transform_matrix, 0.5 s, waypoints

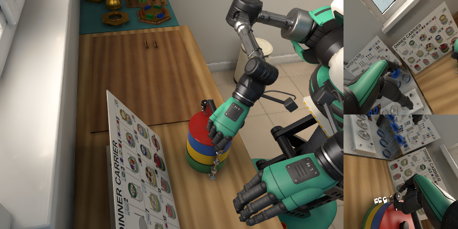R 507 110 189, 12 -12 -99, 73 69 0, 15, tips 16 26 124, 15 68 126, 7 44 70, -9 40 63, -22 39 57. L 505 334 315, 0 0 -100, -100 0 0, 96, tips 15 12 123, 21 -106 124, 4 -106 125, -13 -107 122, -28 -104 102. Base. Camera 738 527 802, -14 -66 -74, -98 18 2
right matrix: -0.677 0.727 0.115 0.507 0.718 0.686 -0.116 0.110 -0.164 0.004 -0.987 0.189; gripper: 0.015; thumb: 0.016 0.026 0.124; index: 0.015 0.068 0.126; middle: 0.007 0.044 0.070; ring: -0.009 0.040 0.063; little: -0.022 0.039 0.057
left matrix: 0.000 -1.000 -0.001 0.505 -1.000 0.000 0.000 0.334 0.000 0.001 -1.000 0.315; gripper: 0.096; thumb: 0.015 0.012 0.123; index: 0.021 -0.106 0.124; middle: 0.004 -0.106 0.125; ring: -0.013 -0.107 0.122; little: -0.028 -0.104 0.102
base: 0.000 0.000 0.000

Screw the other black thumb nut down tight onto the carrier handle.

right matrix: -0.669 0.733 0.123 0.507 0.725 0.680 -0.114 0.110 -0.167 0.013 -0.986 0.190; gripper: 0.003; thumb: 0.000 0.035 0.125; index: 0.031 0.059 0.125; middle: 0.007 0.044 0.069; ring: -0.009 0.040 0.062; little: -0.021 0.039 0.057
left matrix: 0.000 -1.000 0.000 0.505 -1.000 0.000 0.000 0.334 0.000 0.000 -1.000 0.315
base: 0.001 0.000 0.000
